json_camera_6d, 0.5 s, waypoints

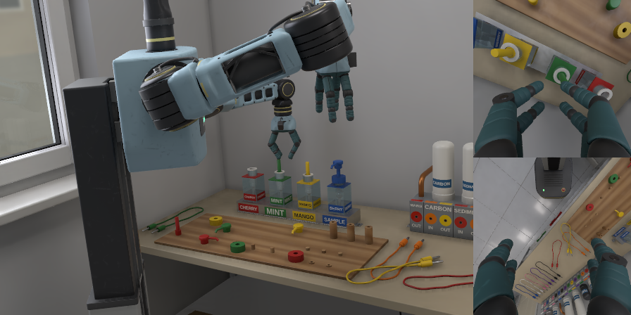R 213 -103 1295, 8 97 24, -8 -23 97, 112, tips 19 -66 131, 19 66 131, -19 66 131, -19 -66 131. L 163 -12 1993, 7 97 23, -98 2 20, 23, tips 19 19 131, 19 -20 131, -19 -20 131, -19 20 131. Base. Camera 1482, -8 -97 -24
{"right": {"position": [0.213, -0.103, 1.295], "rotation": [-0.993, 0.100, -0.059, -0.081, -0.231, 0.970], "gripper": 0.112, "thumb": [0.019, -0.066, 0.131], "index": [0.019, 0.066, 0.131], "middle": [-0.019, 0.066, 0.131], "ring": [-0.019, -0.066, 0.131]}, "left": {"position": [0.163, -0.012, 1.993], "rotation": [-0.194, 0.242, -0.951, -0.979, 0.021, 0.205], "gripper": 0.023, "thumb": [0.019, 0.019, 0.131], "index": [0.019, -0.020, 0.131], "middle": [-0.019, -0.020, 0.131], "ring": [-0.019, 0.020, 0.131]}, "base": [0.000, 0.000, 0.000]}

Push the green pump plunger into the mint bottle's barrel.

{"right": {"position": [0.214, -0.103, 1.299], "rotation": [-0.993, 0.098, -0.059, -0.080, -0.228, 0.970], "gripper": 0.112, "thumb": [0.019, -0.066, 0.131], "index": [0.019, 0.066, 0.131], "middle": [-0.019, 0.066, 0.131], "ring": [-0.019, -0.066, 0.131]}, "left": {"position": [0.150, -0.030, 1.985], "rotation": [-0.218, 0.248, -0.944, -0.973, 0.025, 0.231], "gripper": 0.031, "thumb": [0.019, 0.026, 0.133], "index": [0.019, -0.020, 0.131], "middle": [-0.019, -0.019, 0.131], "ring": [-0.019, 0.020, 0.131]}, "base": [0.000, 0.000, 0.000]}
